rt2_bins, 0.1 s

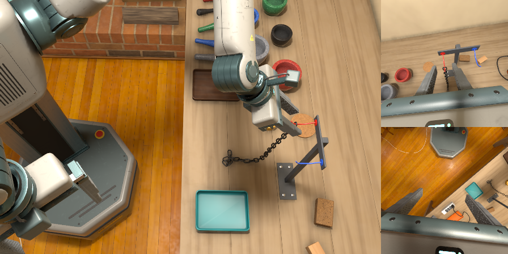R 523 14 1290, 0 0 -100, 0 100 0, 128. L 596 540 1115, 40 50 -77, 78 -62 0, 46. Camera 724 117 1862, -32 27 -91, 61 79 1

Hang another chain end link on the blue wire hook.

0 128 128 128 128 128 128 0 118 116 129 113 129 142 164
